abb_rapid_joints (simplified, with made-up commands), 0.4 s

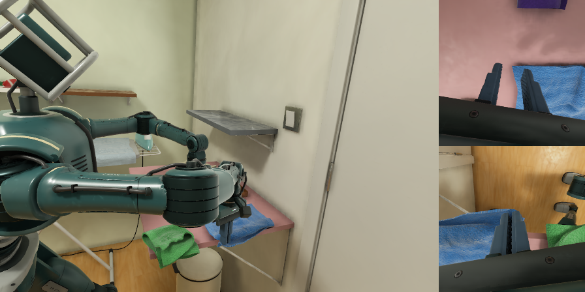R joints 98 35 -107 91 96 -77 -54, 500 -169 40, 0 -1 -100, -95 -31 0, 3. L joints 92 24 -96 89 93 -85 -42, 485 72 63, 0 0 -100, 96 -29 0, 28. Torso joints 330. Base. Camera 197 -732 490, 41 88 -26, 91 -41 7
T_ROB_R: MoveAbsJ [97.6,35.4,-107.4,91.1,96.0,-77.4,-53.8], v10, fine, tool0;
T_ROB_R: g_MoveTo 3.1;
T_ROB_L: MoveAbsJ [92.4,23.5,-95.8,88.8,92.5,-85.3,-41.6], v10, fine, tool0;
T_ROB_L: g_MoveTo 28.2;
Set_torso [329.9];
Set_base [0.0,0.0,0.0];

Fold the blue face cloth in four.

T_ROB_R: MoveAbsJ [97.5,35.4,-107.5,91.1,95.9,-77.2,-53.9], v10, fine, tool0;
T_ROB_R: g_MoveTo 0.0;
T_ROB_L: MoveAbsJ [89.9,19.5,-97.7,82.4,91.0,-81.9,-31.0], v100, fine, tool0;
Set_torso [331.3];
